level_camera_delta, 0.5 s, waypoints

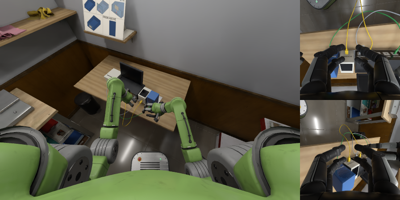R -22 644 310, -68 71 19, -66 -71 24, 21, tips 18 -18 147, 18 19 147, -18 18 147, -18 -18 146. L -148 647 392, 13 97 19, -84 1 54, 26, tips 18 21 146, 18 -21 147, -18 -21 146, -18 21 146. Base. Camera 807, 0 84 53, 100 0 0

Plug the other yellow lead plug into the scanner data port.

R500500500500500500501i500499499m500500500r500500500 L499501499t500500500i500500500m500500500r500500500 B500500500
